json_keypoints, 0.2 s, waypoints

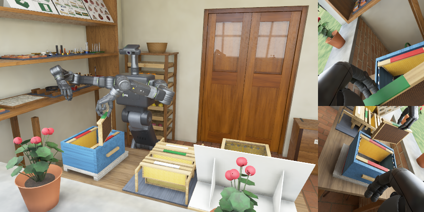R 359 -363 371, 0 0 -100, 34 94 0, 28, tips 15 25 124, 23 67 126, 7 68 125, -10 40 66, -21 39 59. L 562 106 370, 3 -5 -100, -38 92 -6, 16, tips 15 -30 124, 24 -61 125, 6 -61 125, -10 -43 56, -22 -42 51. Base. Camera 1606 874 785, -89 -37 -27, -38 92 1
{"right": {"points": [359.0, -363.1, 491.0, 350.8, -385.4, 371.0, 367.0, -340.6, 371.0], "thumb": [15.2, 25.3, 124.3], "index": [23.3, 67.5, 125.7], "middle": [6.8, 68.2, 125.3], "ring": [-10.0, 40.3, 66.3], "little": [-21.1, 39.5, 59.2]}, "left": {"points": [558.8, 111.5, 489.5, 555.6, 122.4, 368.7, 569.4, 89.1, 370.7], "thumb": [15.2, -29.8, 124.2], "index": [24.4, -60.7, 125.3], "middle": [6.3, -61.2, 125.0], "ring": [-10.4, -43.2, 55.9], "little": [-22.0, -41.9, 51.1]}, "base": [0.0, 0.0, 0.000]}

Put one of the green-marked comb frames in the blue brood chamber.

{"right": {"points": [358.8, -363.1, 491.0, 350.8, -385.4, 371.0, 366.9, -340.8, 371.0], "thumb": [15.1, 25.4, 124.3], "index": [23.3, 67.4, 125.6], "middle": [6.8, 68.0, 125.3], "ring": [-10.1, 40.2, 65.9], "little": [-21.7, 39.5, 58.7]}, "left": {"points": [544.2, 54.4, 489.7, 544.2, 58.8, 369.3, 548.9, 37.9, 370.5], "thumb": [19.5, -57.9, 113.2], "index": [21.7, -46.3, 120.3], "middle": [5.3, -49.0, 119.3], "ring": [-10.7, -42.8, 55.4], "little": [-21.4, -41.4, 51.4]}, "base": [-0.1, 0.0, 0.000]}
